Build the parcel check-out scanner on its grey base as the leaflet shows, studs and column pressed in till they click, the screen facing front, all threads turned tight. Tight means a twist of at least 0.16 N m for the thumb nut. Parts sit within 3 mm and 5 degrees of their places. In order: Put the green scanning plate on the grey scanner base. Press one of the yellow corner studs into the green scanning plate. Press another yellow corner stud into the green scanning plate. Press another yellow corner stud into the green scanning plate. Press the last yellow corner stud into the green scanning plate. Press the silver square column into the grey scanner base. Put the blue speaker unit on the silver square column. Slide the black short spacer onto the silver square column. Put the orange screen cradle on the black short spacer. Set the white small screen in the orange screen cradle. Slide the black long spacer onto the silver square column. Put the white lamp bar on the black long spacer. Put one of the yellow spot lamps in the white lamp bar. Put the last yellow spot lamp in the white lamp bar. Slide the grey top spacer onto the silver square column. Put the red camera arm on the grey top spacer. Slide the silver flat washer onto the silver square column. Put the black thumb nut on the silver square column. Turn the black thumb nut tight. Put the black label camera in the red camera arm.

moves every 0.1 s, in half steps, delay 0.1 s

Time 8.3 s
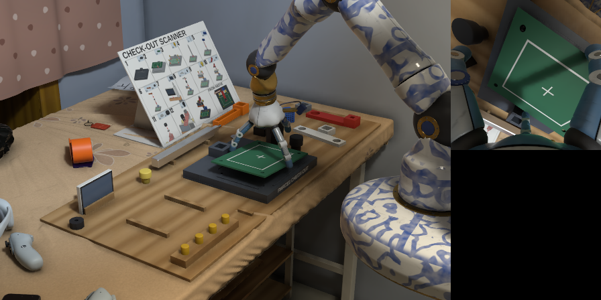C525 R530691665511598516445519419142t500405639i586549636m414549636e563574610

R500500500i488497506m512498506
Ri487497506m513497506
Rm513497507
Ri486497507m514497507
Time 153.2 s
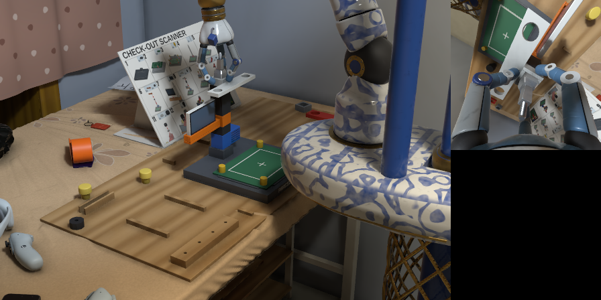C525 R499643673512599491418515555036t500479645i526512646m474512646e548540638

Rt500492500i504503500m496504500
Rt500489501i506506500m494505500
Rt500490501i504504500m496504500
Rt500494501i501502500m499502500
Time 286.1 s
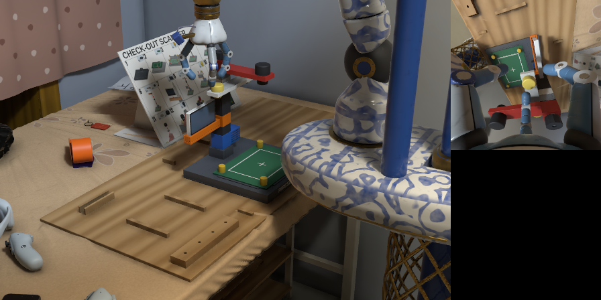C525 R491634648500600500476500597064t500460642i535520642m465520642e555531618

R515480454500430500500
R515482451499422498500
R517482450499420498500
R517484450499418498500
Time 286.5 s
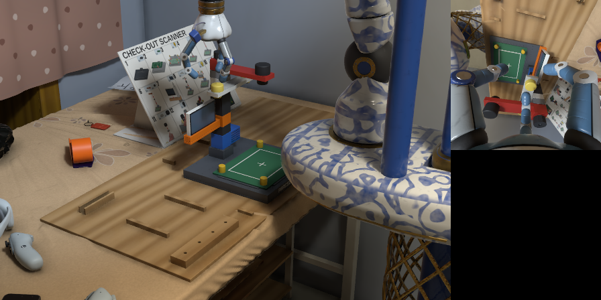C525 R494630639500600500434500575064t500460642i535520642m465520642e561529614

R517484450500420500500
R515484451500422500500
R515484454499428498500
R510488466499448498500
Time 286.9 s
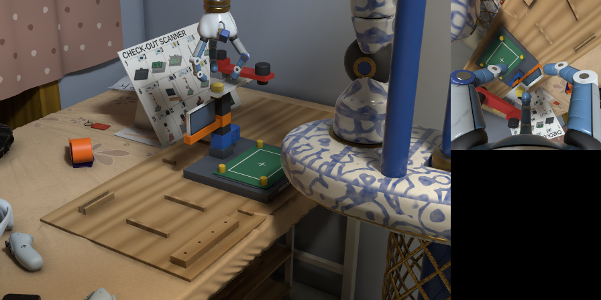C525 R497626628499600501403499526064t500460642i535520642m465520642e568528609

R505494481499468498500
R502498492
R501498497500496500500
hold
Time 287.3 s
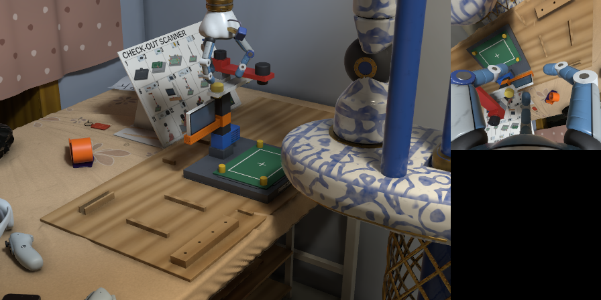C525 R499625624500600500400500498064t500460642i535520642m465520642e570527608

hold
hold
R495506496503500498500t500504496i495497494m505497494
R487516494510500494500t500506494
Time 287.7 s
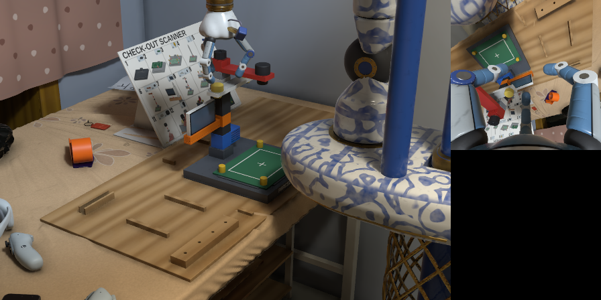C525 R499625623500600501400500498064t500460642i535520642m465520642e571527608

R471536490526500485500i496497494m504497494
R454558490542500477500i496498495m504498495
R441578495559500470500t500501499i497498497m503498497
R438590504572500464500t500501498
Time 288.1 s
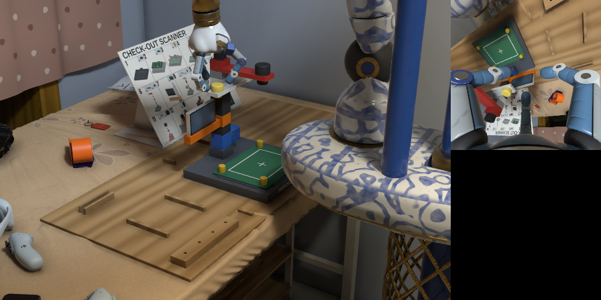C525 R494632622511598517401511499051t500466636i529517634m471517634e557530610

R438596513577498461500t500502497
R442598520580498462500t500503498
R448602531580498462500t500501501i497498498m503498498
R456602535575498465500t500499501i500500499m500500499
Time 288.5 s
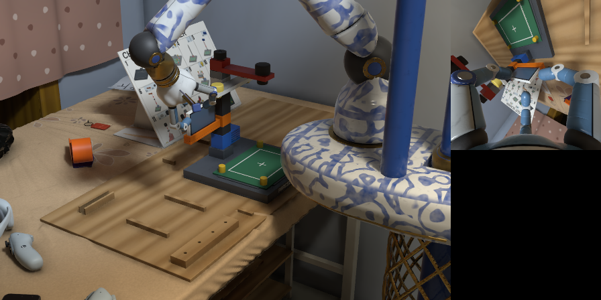C525 R482650627536570561408537512047t500468633i527515633m473515633e518553604

R468594540562498471500t500501499i501500500m499500500
R478582538547496477500
R490556529530496487500
R498530520515498494500
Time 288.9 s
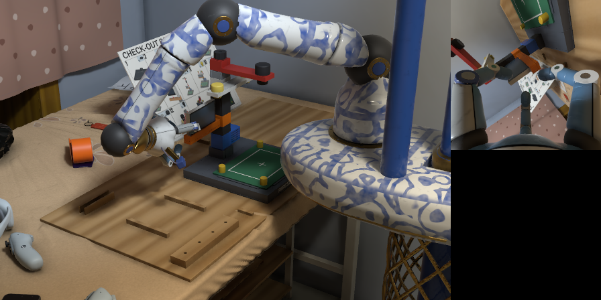C525 R475669635548529583418549530046t500469633i527515632m473515632e498590593

R501512509
R502504503502498499500
hold
hold
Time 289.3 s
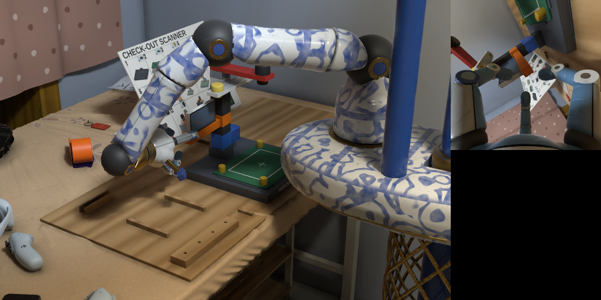C525 R475673638548521585420549533046t500469633i527515632m473515632e497597593

hold
R503500505
R508502514
R515506529
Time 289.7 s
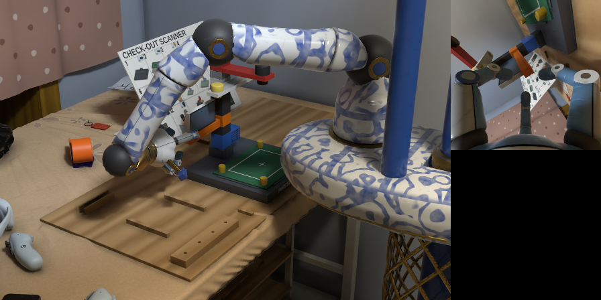C525 R475673638548521585419549533046t500469633i527515632m473515632e497597593

R520510542
R524510544
R521508539t500501500i498499500m502499500e498492524
R514506527t500507500i493496500m507496500
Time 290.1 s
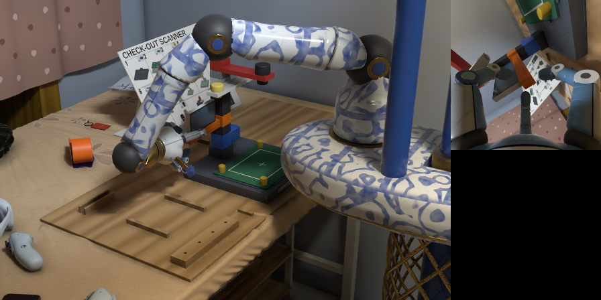C525 R480675646548521585419549533046t500469633i527515632m473515632e497595596

R506504515t500510500i490495500m510495500
R503500505t500511500i490495500m510495500
Rt500510500i490494500m510494500
Rt500503500i496498500m502499500
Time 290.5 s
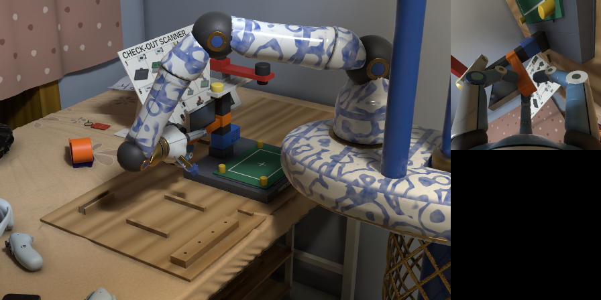C525 R481675649548521585419549533025t500479633i517510633m482511633e496595598

Rt500497499i499500500
Rt500500497i497499497m504497496
Rt500503497i495497496m507495495
Ri495497496
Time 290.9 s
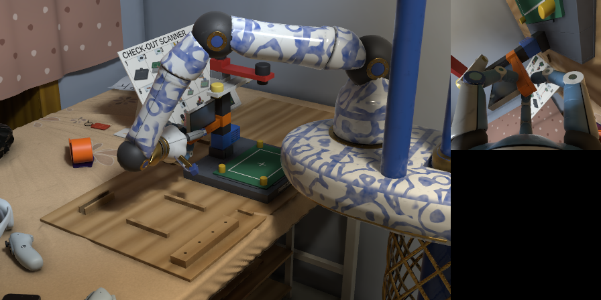C525 R481675649548521585419549533023t500478632i515509632m483510632e496595598

Rt500504498
hold
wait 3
R500498500498500501500
R499496498
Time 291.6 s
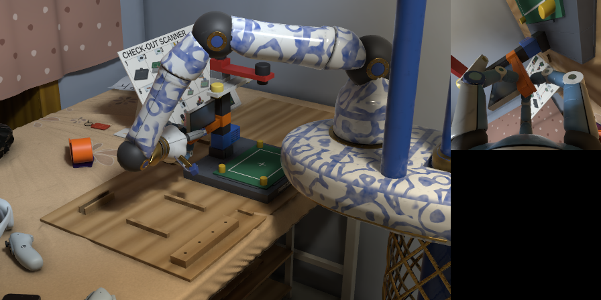C525 R481675649548521585419549533022t500478632i514508632m483510632e497595598

R499496498497500502500
R499496498497500502500
R498496497497500502500
R500496496
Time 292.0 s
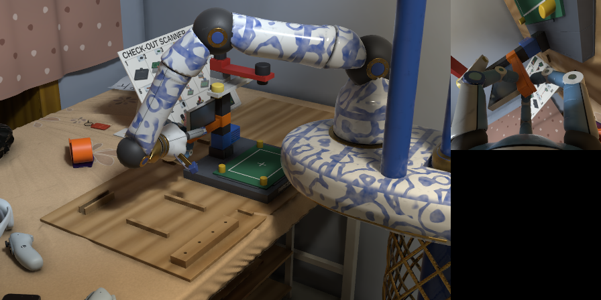C525 R481675649548524585419549532022t500478632i514508632m483510632e497593599

Ri496497498m505495497
hold
hold
R499498498
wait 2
R499500498
hold
R500500500
R502500499502500499500t500503498i497497497m504496497
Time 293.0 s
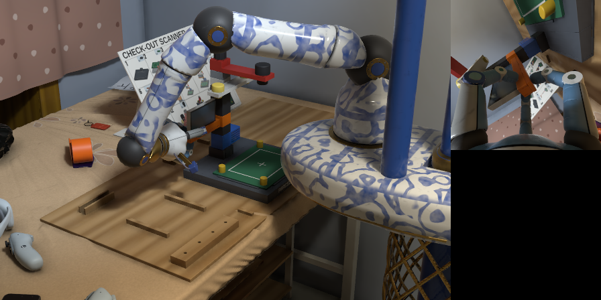C525 R481674648548524585419549532022t500478632i514508632m483510633e497592599

Rt500501499i499499499m501499499
R499500498t500499500i500501500m499500500
Rt500499500i501501500m499501500
Rt500498500i502501500m498501500
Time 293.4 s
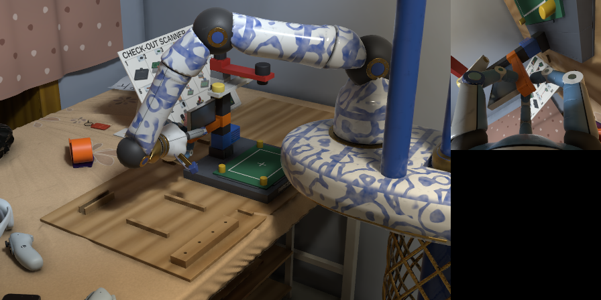C525 R481675648548524585419549532024t500477633i515508632m482510633e497593599

R500500500t500497500i502501500m498502500
Rt500494500i506504500m495503500
Rt500491501i511507500m491505500
Ri511507501m491505501
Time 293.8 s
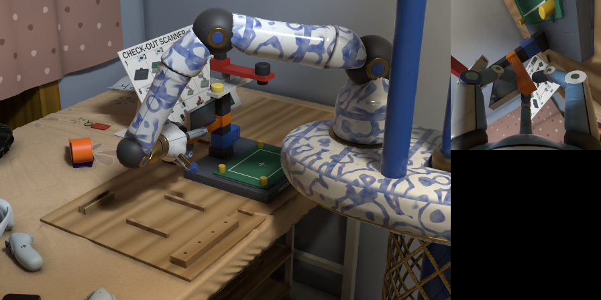C525 R481675648548524585419549532033t500473633i519510632m479512633e497593598

hold
hold
hold
hold
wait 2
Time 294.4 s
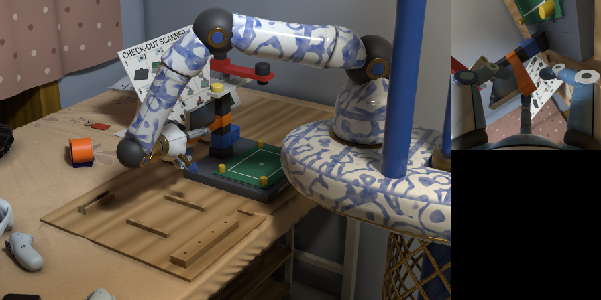C525 R481675648548524585419549532050t500467634i528516633m471516634e497593599

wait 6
R498498497
R497498490
R491494480
R484490470
R479486461
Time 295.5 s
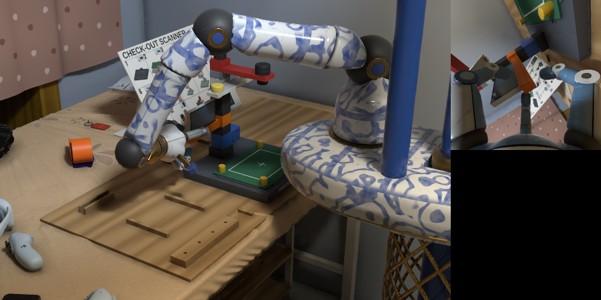C525 R480674646548524585419549532050t500467634i528516633m471516634e497593598

R475482454
R474476453
R478474455
R483480468
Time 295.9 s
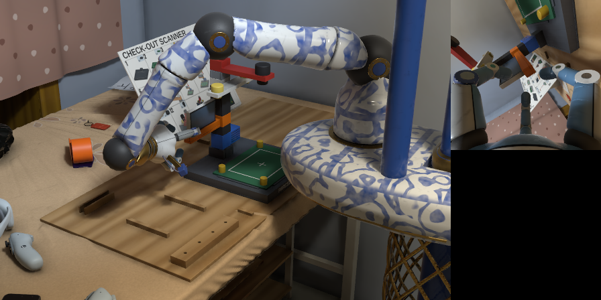C525 R475670637548524585419549532050t500467634i528516633m471516634e497594593

R491488480
R496494493
hold
hold
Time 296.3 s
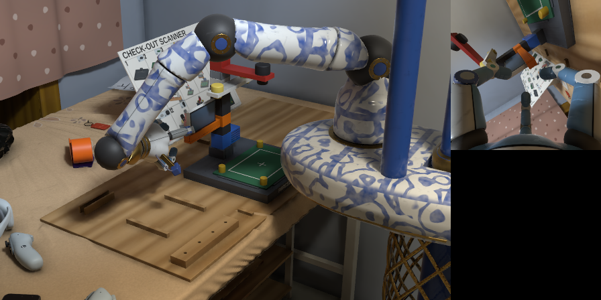C525 R472667632548524585419549532050t500467634i528516633m471516634e498594591

hold
hold
R500494496497500502500t500497504i505503506m496503506
R499484487493498504500t500490513i510506513m492505512
R499464470485494506500t500488512i510506511m492504510
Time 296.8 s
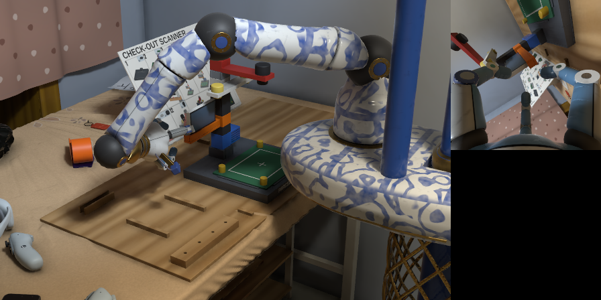C525 R472666632547525584418549531055t500465636i531518637m469518637e498594591

R496446458478492510500i506504507m493504507
R497436451475492513500
R497438451476492510500
R497454464483494507500
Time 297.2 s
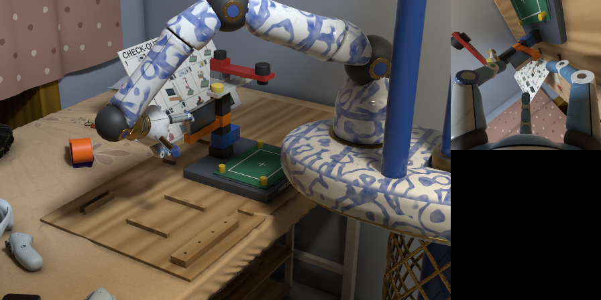C525 R471656623540541582413546519076t500454647i540523647m460523647e503579590

R498474480490496503500
R498490492
R499498498498500501500
hold
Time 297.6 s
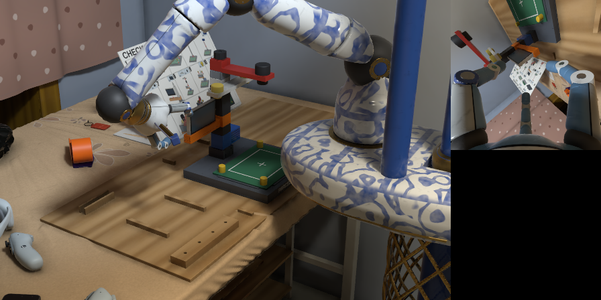C525 R470651619536547580411544513076t500454647i540523647m460523647e507570590

hold
hold
hold
hold
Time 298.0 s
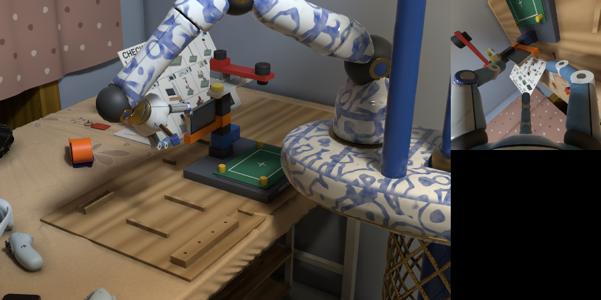C525 R470651619536548580411544513076t500454647i540523647m460523647e507570590

hold
hold
hold
hold
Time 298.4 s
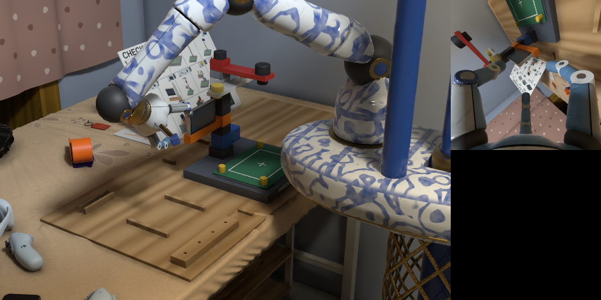C525 R470651619536548580411544513076t500454647i540523647m460523647e507570590

done
